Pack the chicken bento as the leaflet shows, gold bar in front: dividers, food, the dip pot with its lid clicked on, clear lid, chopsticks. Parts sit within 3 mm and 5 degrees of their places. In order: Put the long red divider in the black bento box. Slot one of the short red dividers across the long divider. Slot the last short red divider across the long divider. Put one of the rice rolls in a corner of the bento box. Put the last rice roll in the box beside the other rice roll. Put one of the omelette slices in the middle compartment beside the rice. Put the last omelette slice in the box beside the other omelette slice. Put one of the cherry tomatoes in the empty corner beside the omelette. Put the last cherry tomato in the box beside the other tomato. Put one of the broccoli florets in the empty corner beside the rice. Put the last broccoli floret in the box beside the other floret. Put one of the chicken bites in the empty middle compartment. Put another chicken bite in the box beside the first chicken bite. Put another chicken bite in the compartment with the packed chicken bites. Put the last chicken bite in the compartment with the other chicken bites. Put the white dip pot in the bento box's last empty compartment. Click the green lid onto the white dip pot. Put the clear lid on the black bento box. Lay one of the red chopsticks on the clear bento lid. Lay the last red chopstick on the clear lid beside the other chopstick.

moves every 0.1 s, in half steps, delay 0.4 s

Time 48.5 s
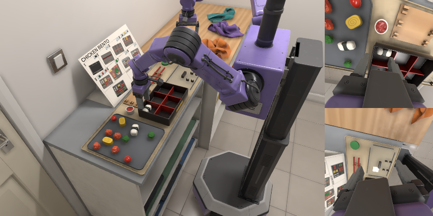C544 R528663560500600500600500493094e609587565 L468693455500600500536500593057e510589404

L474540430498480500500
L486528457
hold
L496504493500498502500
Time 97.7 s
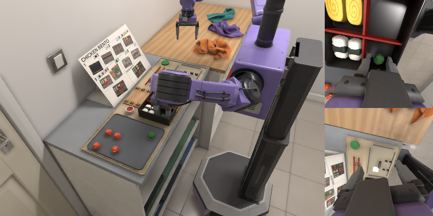C544 R528664560500600500600500493094e609587565 L491708447500600499590500456046e502606379

L453472406e544542400
L444516387e537566400
L442542386
L452550403
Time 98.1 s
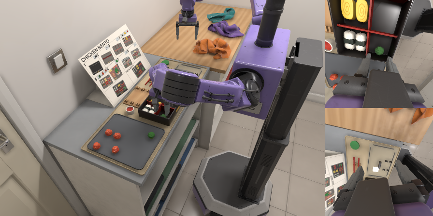C544 R528664560500600500600500493094e609587565 L490695445499600500590500456046e507603373

L465546425
L481532454
hold
hold
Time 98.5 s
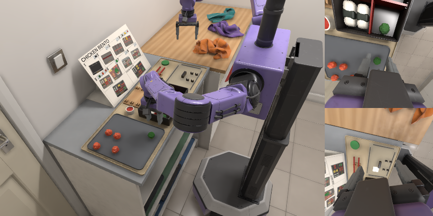C544 R527663560500600500600500493094e609587565 L481697428500600501590500456046e513611357

hold
hold
hold
L498508500
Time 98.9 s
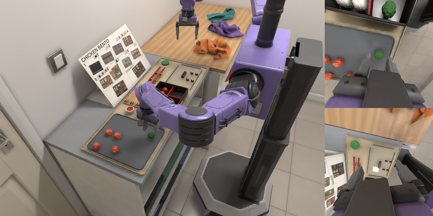C544 R528663560500600500600500493094e609587566 L478702420500600500590500456046e516618351

L498516500500498500500
L498528500
L498536500
L500534500
L500528500
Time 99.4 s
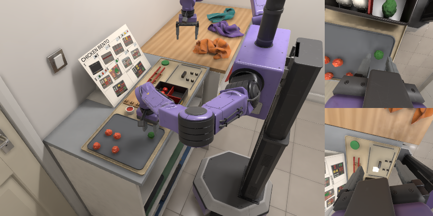C544 R528663560500600500600500493094e609587565 L477702420500600500590500456046e516618351

hold
hold
L500502500
hold
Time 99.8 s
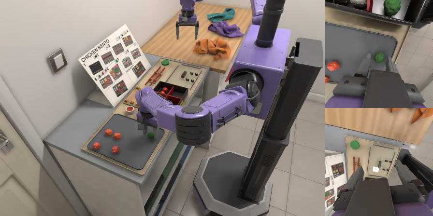C544 R527664560500600500600500493094e609587565 L477708420500600500590500457046e514619353

hold
L500500500500500500481
hold
hold
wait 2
